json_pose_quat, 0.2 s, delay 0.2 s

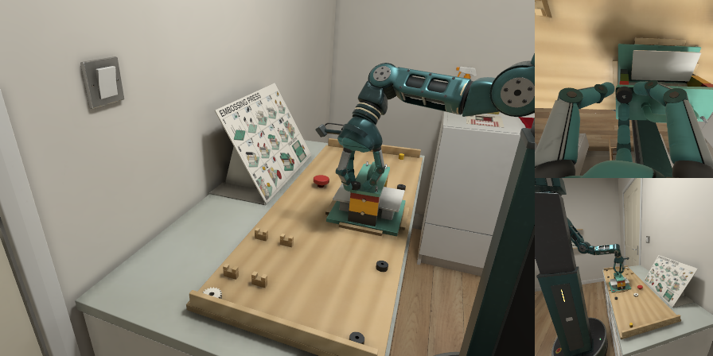R 23 -458 134, 0 0 -100, -89 46 0, 33, tips 0 -25 152, 22 13 152, -21 12 152. Base. Camera 865 -305 528, -83 -38 -42, -41 91 -1
{"arm": {"position": [0.023, -0.458, 0.134], "rotation": [0.001, 0.517, -0.856, 0.001], "gripper": 0.033, "thumb": [0.000, -0.025, 0.152], "index": [0.022, 0.013, 0.152], "middle": [-0.021, 0.012, 0.152]}, "base": [0.000, 0.000, 0.000]}

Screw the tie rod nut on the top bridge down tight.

{"arm": {"position": [0.023, -0.457, 0.133], "rotation": [0.000, 0.516, -0.857, 0.000], "gripper": 0.021, "thumb": [0.000, -0.016, 0.149], "index": [0.012, 0.007, 0.148], "middle": [-0.012, 0.007, 0.148]}}
